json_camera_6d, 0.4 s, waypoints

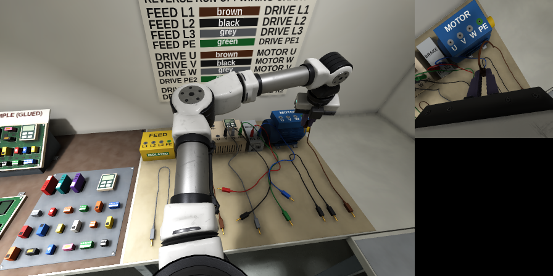R 349 -55 647, 17 52 84, 96 10 -26, 11. Base. Head -6 43. Camera 608, 0 -73 -69
{"arm": {"position": [0.349, -0.055, 0.647], "rotation": [0.221, -0.848, 0.482, 0.960, 0.103, -0.258], "gripper": 0.011}, "base": [0.000, 0.000, 0.000], "head": [-0.099, 0.759]}

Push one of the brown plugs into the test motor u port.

{"arm": {"position": [0.310, -0.151, 0.684], "rotation": [0.278, -0.958, 0.075, 0.920, 0.244, -0.307], "gripper": 0.000}, "base": [0.000, 0.000, 0.000], "head": [-0.099, 0.759]}
